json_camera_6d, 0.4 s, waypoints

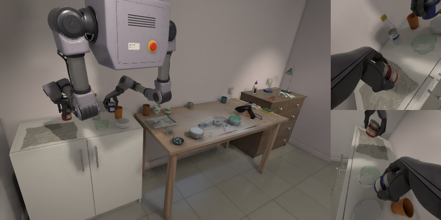R -385 -16 1298, -7 92 39, -100 -9 2, 47, tips 16 16 125, 23 76 125, 5 79 125, -13 70 122, -33 71 109. L -620 32 1146, -7 92 38, 14 39 -91, 46, tips 15 -16 124, 23 -77 126, 5 -79 126, -13 -70 122, -33 -71 109. Base. Camera 730, 7 -92 -38
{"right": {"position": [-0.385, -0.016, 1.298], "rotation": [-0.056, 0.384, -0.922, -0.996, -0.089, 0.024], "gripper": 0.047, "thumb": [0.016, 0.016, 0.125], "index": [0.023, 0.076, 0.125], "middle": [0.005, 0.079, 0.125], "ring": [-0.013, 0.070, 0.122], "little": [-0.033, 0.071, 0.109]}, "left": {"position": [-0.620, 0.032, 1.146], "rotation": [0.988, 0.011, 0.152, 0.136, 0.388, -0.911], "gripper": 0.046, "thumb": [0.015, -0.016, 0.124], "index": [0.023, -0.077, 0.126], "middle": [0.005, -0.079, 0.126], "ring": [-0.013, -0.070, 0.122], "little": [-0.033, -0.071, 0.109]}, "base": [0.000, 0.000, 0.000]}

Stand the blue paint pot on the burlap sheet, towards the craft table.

{"right": {"position": [-0.384, -0.016, 1.298], "rotation": [-0.061, 0.381, -0.923, -0.995, -0.093, 0.028], "gripper": 0.032, "thumb": [0.018, 0.045, 0.117], "index": [0.022, 0.059, 0.122], "middle": [0.005, 0.068, 0.122], "ring": [-0.013, 0.068, 0.121], "little": [-0.033, 0.071, 0.109]}, "left": {"position": [-0.619, 0.031, 1.147], "rotation": [0.988, 0.010, 0.152, 0.136, 0.388, -0.912], "gripper": 0.032, "thumb": [0.018, -0.045, 0.117], "index": [0.022, -0.060, 0.123], "middle": [0.005, -0.067, 0.123], "ring": [-0.013, -0.069, 0.122], "little": [-0.033, -0.071, 0.109]}, "base": [0.016, 0.091, 0.039]}
